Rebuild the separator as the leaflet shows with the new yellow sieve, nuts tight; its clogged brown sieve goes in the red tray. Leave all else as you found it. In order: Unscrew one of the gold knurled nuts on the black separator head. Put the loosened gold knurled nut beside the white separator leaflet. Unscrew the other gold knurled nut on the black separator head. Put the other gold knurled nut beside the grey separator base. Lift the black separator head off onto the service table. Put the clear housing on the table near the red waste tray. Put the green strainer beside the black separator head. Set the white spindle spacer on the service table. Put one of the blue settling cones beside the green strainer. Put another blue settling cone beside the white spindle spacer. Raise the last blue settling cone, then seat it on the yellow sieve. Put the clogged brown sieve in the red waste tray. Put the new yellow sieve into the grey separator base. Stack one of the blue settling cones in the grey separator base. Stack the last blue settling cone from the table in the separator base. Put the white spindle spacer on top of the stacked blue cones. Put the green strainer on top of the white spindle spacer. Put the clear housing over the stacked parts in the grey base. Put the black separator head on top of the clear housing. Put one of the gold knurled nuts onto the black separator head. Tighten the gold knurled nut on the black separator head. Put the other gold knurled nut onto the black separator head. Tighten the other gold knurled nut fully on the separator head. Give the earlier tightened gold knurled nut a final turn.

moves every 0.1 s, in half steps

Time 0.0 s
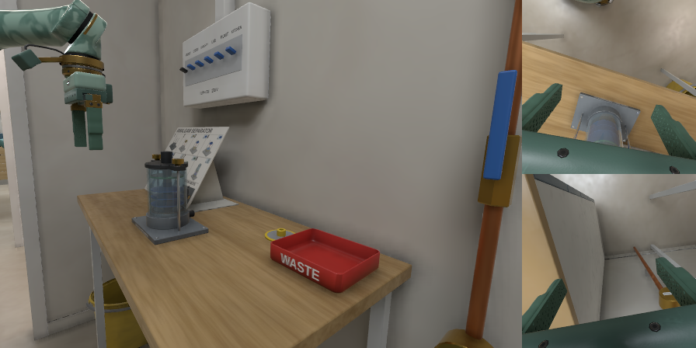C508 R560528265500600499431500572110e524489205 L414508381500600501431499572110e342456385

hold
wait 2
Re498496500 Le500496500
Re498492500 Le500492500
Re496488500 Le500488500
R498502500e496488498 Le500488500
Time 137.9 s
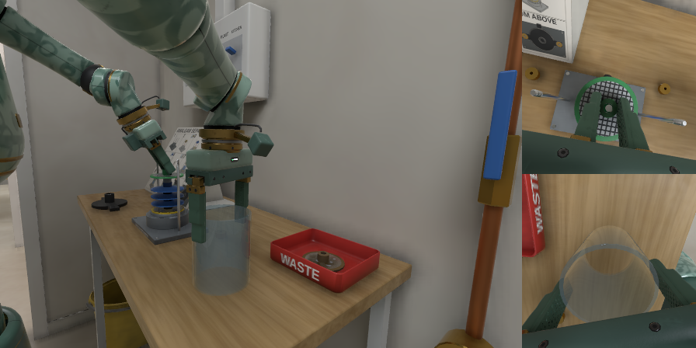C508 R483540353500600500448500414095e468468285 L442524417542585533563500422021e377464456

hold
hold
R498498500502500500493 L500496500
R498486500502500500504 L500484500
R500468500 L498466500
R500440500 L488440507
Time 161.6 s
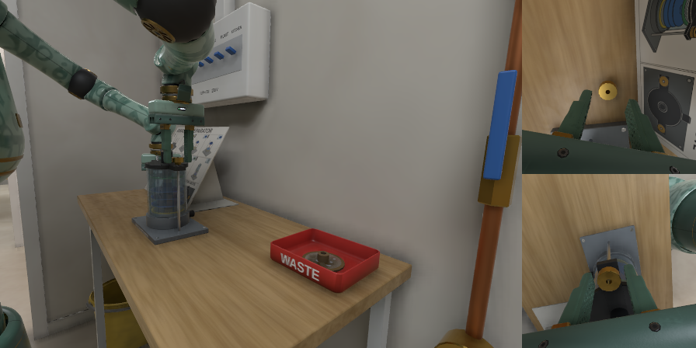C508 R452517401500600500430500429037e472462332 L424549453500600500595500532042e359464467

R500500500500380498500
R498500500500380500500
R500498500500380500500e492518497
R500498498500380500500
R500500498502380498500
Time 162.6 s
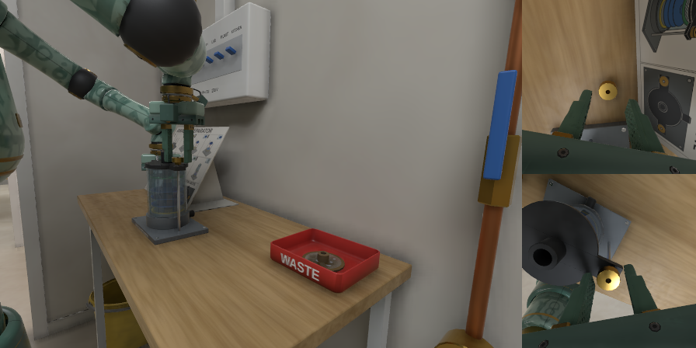C508 R452517401500600500599500490037e468469331 L424549453500600500595500532042e359464467

R498500498500384500500
R500500498500398500500e490516497
R500498500500426500463
R500498500500486500500
R500500500500546500500
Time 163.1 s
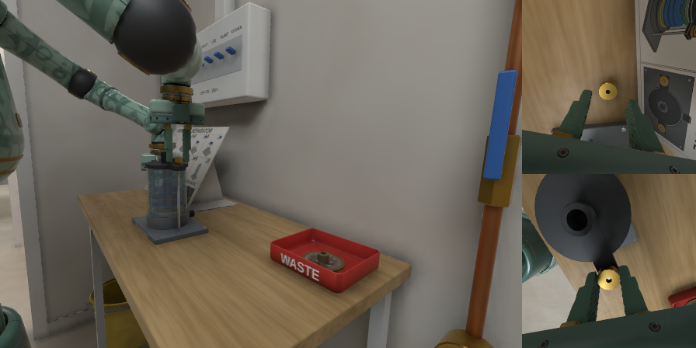C508 R452517401500600500590500543025e466472331 L424549453500600500595500532042e359464467

R500500498500590500500
R500500498500612500500e508490499
R500500498500620500500
R500500498500620500500
R500500498500620500500
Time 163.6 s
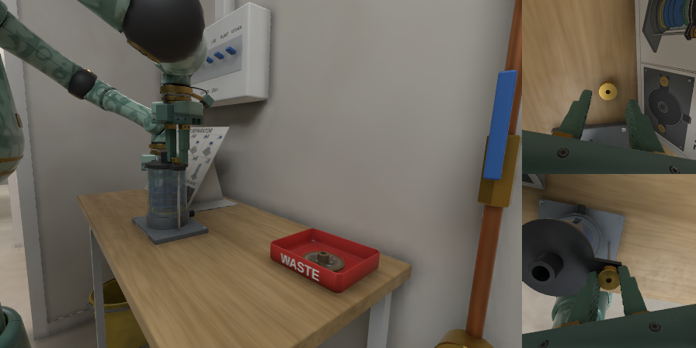C508 R451517401500600500583500444024e469468331 L424549453500600500595500532042e359464467

R500500498500620500500e506490500
R500500498500620500500
R500500498500620500500
R500500498500620500500
R500500498500620500500e506490500
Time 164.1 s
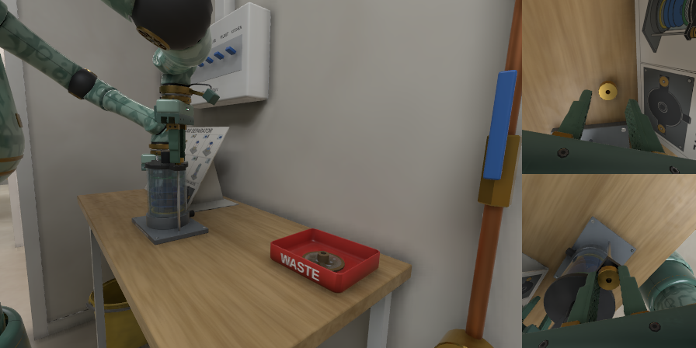C508 R451517401500600500485500401024e471464331 L424549453500600500595500532042e359464467

R500500498500620502500
R500500498500620500500
R500500498500620500500
R500500498500620500500
R500500498500620500500e504490500
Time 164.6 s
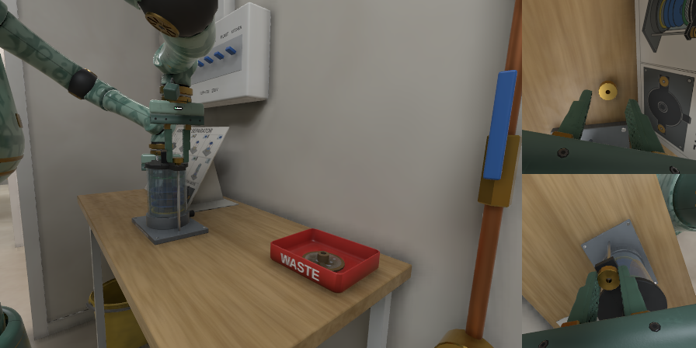C508 R451517401500600500405500470024e473460332 L424549453500600500595500532042e359464467

R500500498500620500500
R500500498500620500500
R500500498500620500500
R500500498500620500500
R500500498502620500500e504492500
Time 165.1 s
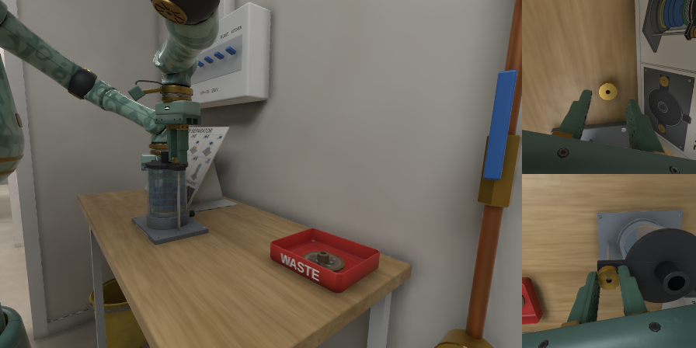C508 R452517401500600500432500573024e474456333 L424549453500600500595500532042e359464467

R500500498502620500500
R498500498500618500500
R498500498500602500500
R498500498500580500500
R498500498500546500500
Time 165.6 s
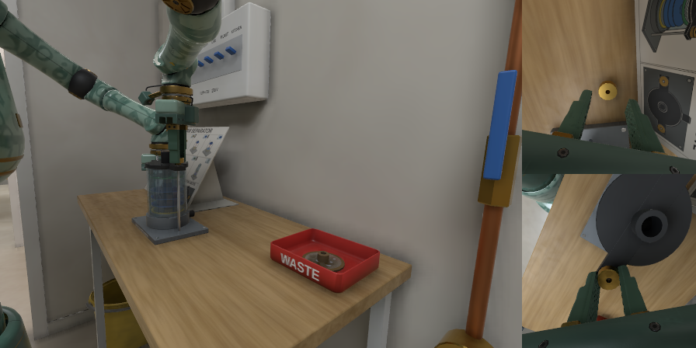C508 R452517401500600500516500599024e475453333 L424549453500600500595500532042e359464467

hold
hold
hold
R500500498500468500513
R500500498500434500500
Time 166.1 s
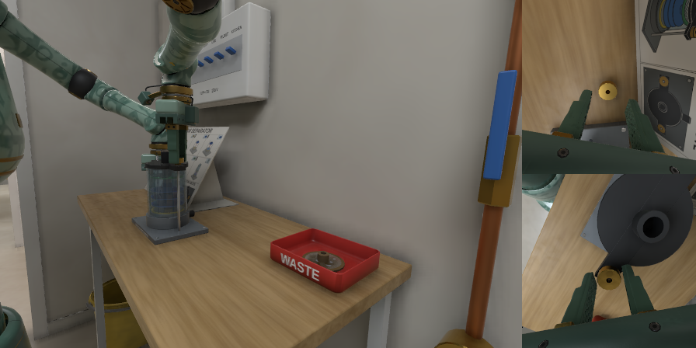C508 R452517401500600499503501600037e475453333 L424549453500600500595500532042e359464467

R500500500500406500500e496520494
R498498500500388500500
R498500500500382500500
R500498500500380500500
R500500500500380500500
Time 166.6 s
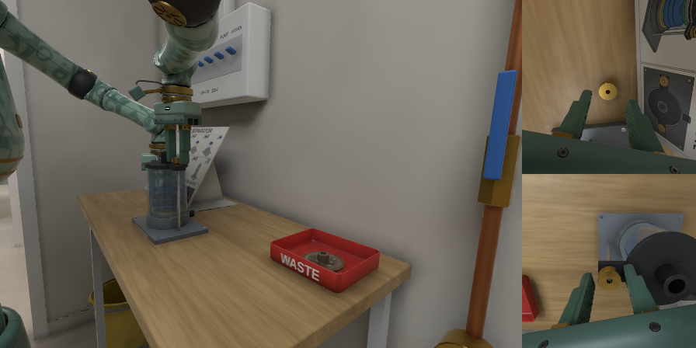C508 R452517401500600500415500552037e474457332 L424549453500600500595500532042e359464467

R500500500500380500500
R500500500500380498500
R498498500500380500500e492520497
R498498498500380500500
R500500498502380500500
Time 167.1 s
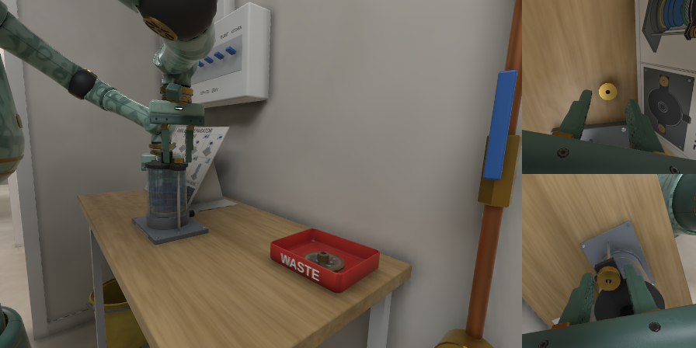C508 R451517401500600500416500446037e473461332 L424549453500600500595500532042e359464467

R500500500502380498500
R500500500500380498500
R500500500500380498500
R500498500500380500500e490518499
R500498498500380500500
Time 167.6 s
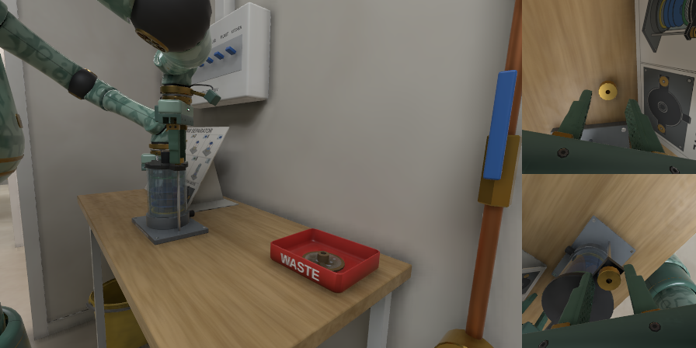C508 R452517401500600500512500401037e471465331 L424549453500600500595500532042e359464467

R500500498500380498500
R500500500502380498500
R498500500500380500500
R498500500500380500500e490518499
R500500500500380500500
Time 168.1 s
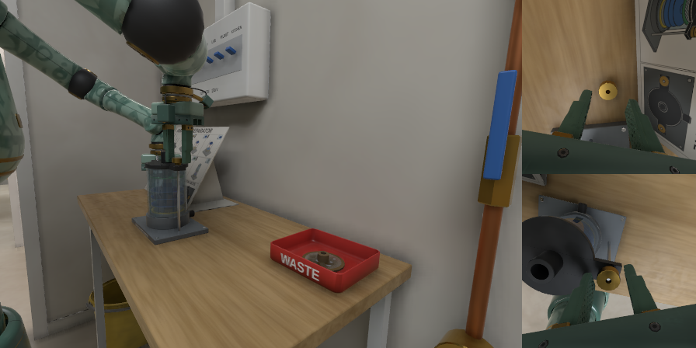C508 R452517401500600500595500468037e469468331 L424549453500600500595500532042e359464467

R500500498500380500500
R498498498500384498500
R498498500502398498500e490514499
R500498500500426500463
R500500498500486500500
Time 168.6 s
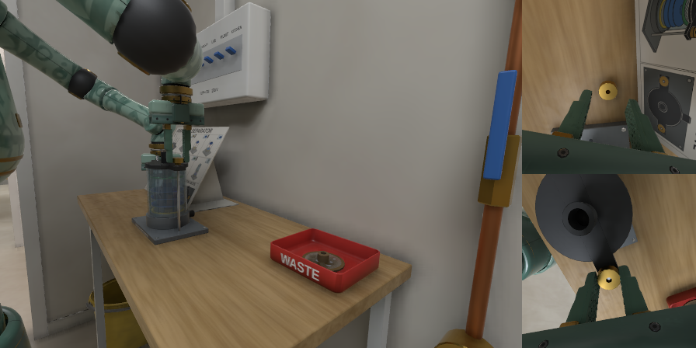C508 R452517401500600500586500551025e466472331 L424549453500600500595500532042e359464467

R500500500500546500500
R500500500500590500500
R500500500500612500500e506492500
R500500500500620500500
R500500500500620500500
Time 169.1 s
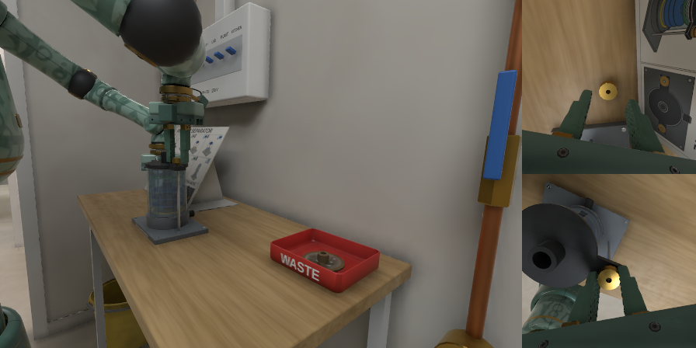C508 R451517401500600500597499474024e468469331 L424549453500600500595500532042e359464467

R500500500500620502500
R500500500500620502500e506490498
R500500500500620500500
R500500500500620500500
R500500500500620500500
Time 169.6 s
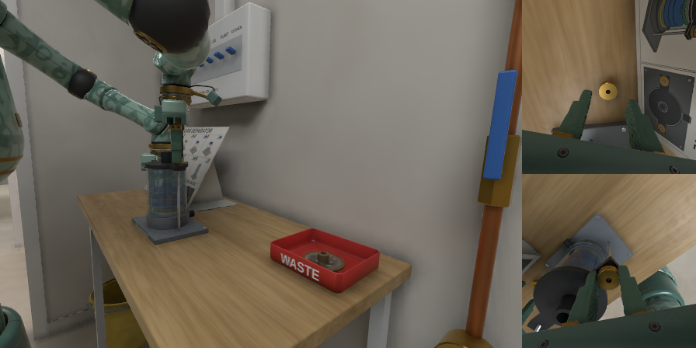C508 R451517401500600500508500400024e470465331 L424549453500600500595500532042e359464467

R500500498500620500500e506490498
R500500498500620500500
R500500498500620500500
R500500498500620500500
R500500498500620500500
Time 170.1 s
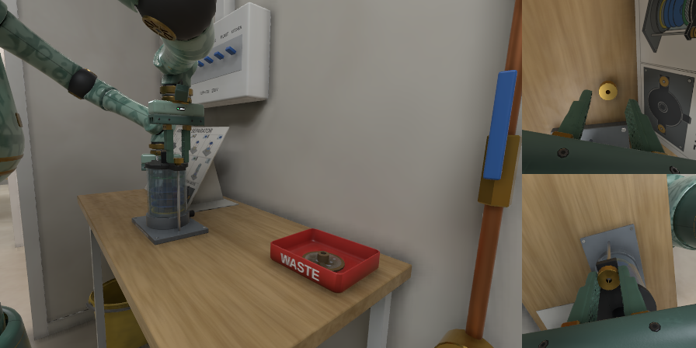C508 R451517401500600500413500450024e472461332 L424549453500600500595500532042e359464467

R500500498500620500500e504492500
R500500498500620500500
R500500498500620500500
R500500498500620500500
R500500498500620500500
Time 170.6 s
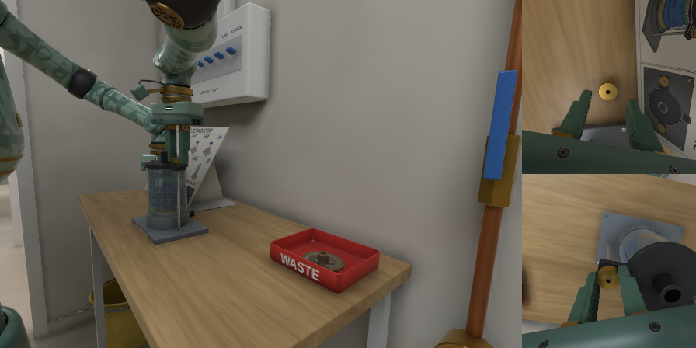C508 R452517401500600500417500556024e474457333 L424549453500600500595500532042e359464467

R500500498500620500500e504492500
R500500498500620500500
R500500498500616500500
R498500498502602500500
R498500498502580500500
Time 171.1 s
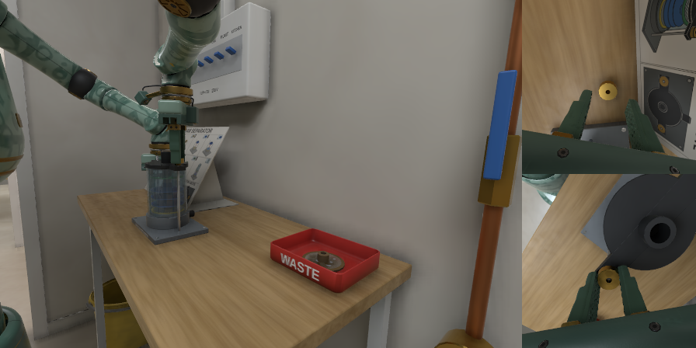C508 R452517401500600500505500600024e475454333 L424549453500600500595500532042e359464467

R498500498500546500500
hold
hold
hold
R498500498500468500513
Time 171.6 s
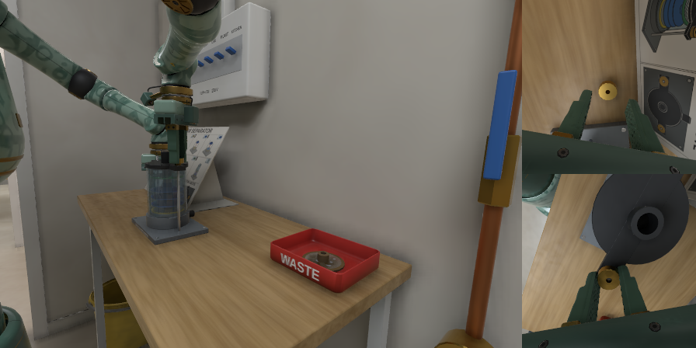C508 R452517401500600500516500599029e475453333 L424549453500600500595500532042e359464467

R500500500500434500500
R500500500500406500500
R500500500500390500500e494520494
R500498500500382500500
R500498500500380500500
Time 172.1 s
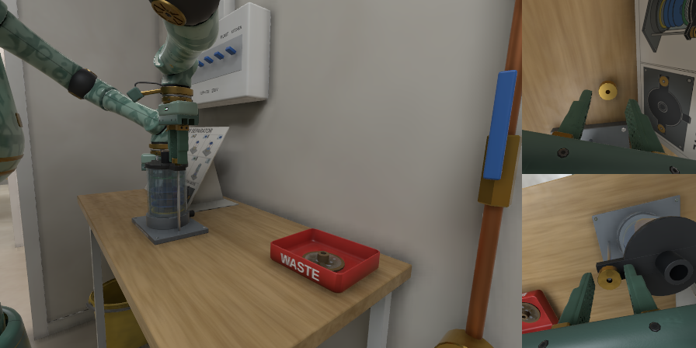C508 R452518401500600500437500578037e474457332 L424549453500600500595500532042e359464467

R498500500500380500500
R498500500500380500500
R500500498500380498500
R500498500500380498500e494520496
R500498500500380500500
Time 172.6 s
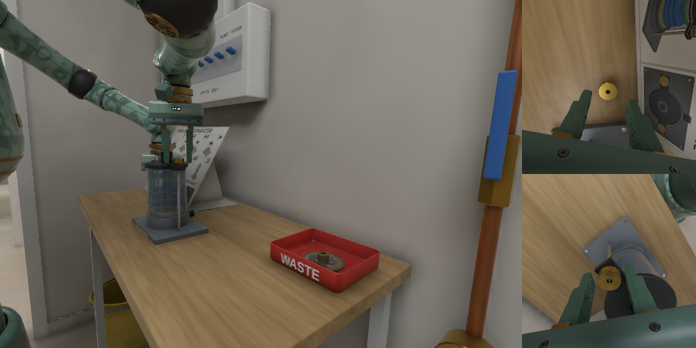C508 R452517401500600500406500466037e473460332 L424549453500600500595500532042e359464467

R498500500500380500500
R500500500500380500500
R500500498500380498500
R500500498500380498500
R500498500500380500500e490518497
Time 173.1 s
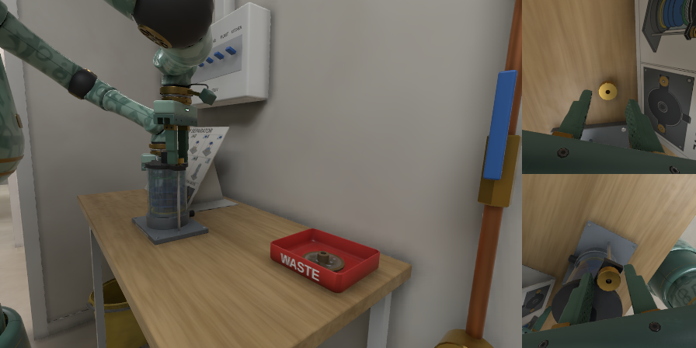C508 R452518401500600500479500402037e471464332 L424549453500600500595500532042e359464467

R500500500500380500500
R500500498502380500500
R498500498502382500500
R500498500500382498500
R500500500500380498500e490516501
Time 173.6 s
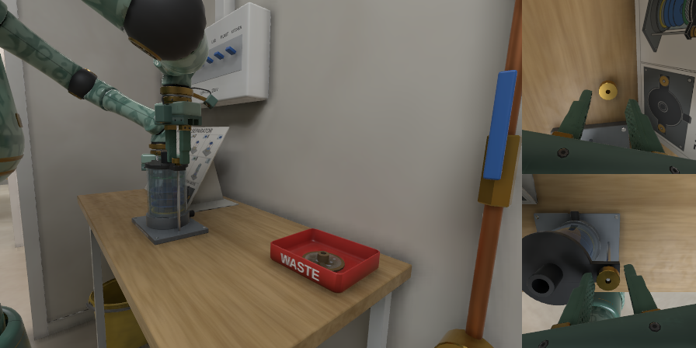C508 R452518401500600500578500438037e469467331 L424549453500600500595500532042e359464467

R498500500500378500500
R498500500500380500500
R500498500500384500500
R500500498500398500500e490516499
R500500498500426500463
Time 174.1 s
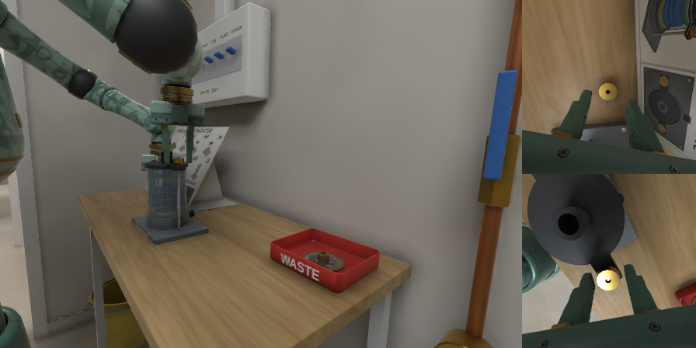C508 R452518401500600500589500545034e467471331 L424549453500600500595500532042e359464467

R498500498500486500500
R500498500500546500500
R500498500500590500500
R500498500500612500500
R500498500500618500500e506490500
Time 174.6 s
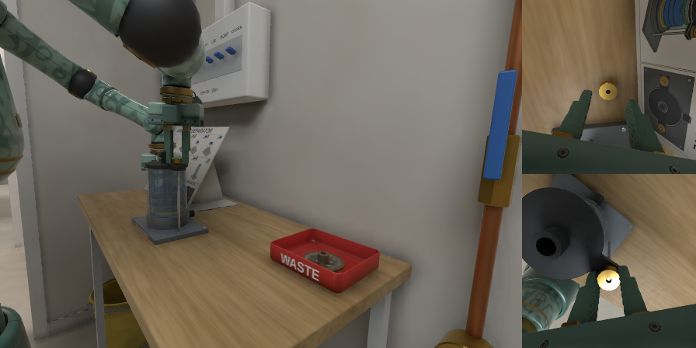C508 R451518401500600500599500485024e468469331 L424549453500600500595500532042e359464467

R500498500500620500500
R500498500500620500500
R500498500500620500500
R502498500500620500500e508488501
R502498500500620500500
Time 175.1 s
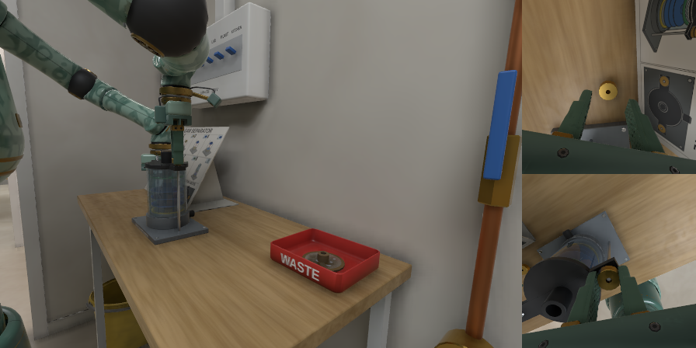C508 R451518401500600500540500408024e470466331 L424549453500600500595500532042e359464467

R502498500500620500500
R502498500500620500500
R502498500500620500500e506490500
R502498498500620500500
R502498498500620500500
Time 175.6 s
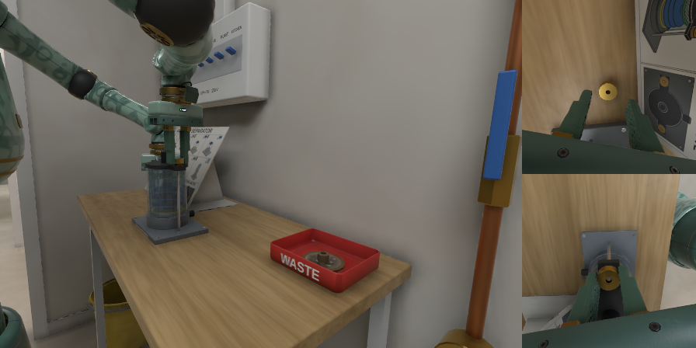C508 R451518401500600500435500424024e472463332 L424549453500600500595500532042e359464467

R502498498500620500500
R502498498500620500500
R500498498502620500500e504490498
R500498498502620500500
R500498498500620500500
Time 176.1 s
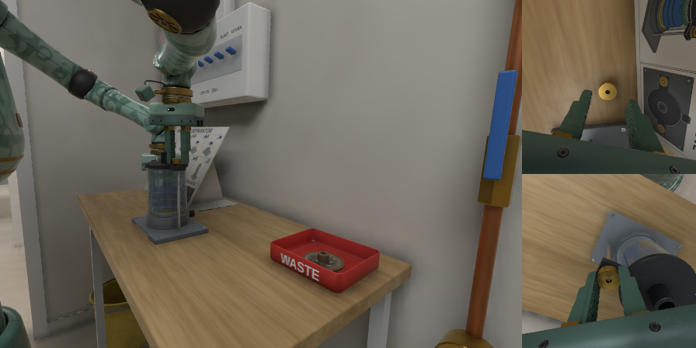C508 R452518401501600500403501525024e473459332 L424549453500600500595500532042e359464467

R500498498500620502500
R500498498500622502500
R498498498500620502500e504490500
R498498498502616500500
R498498498502602500500
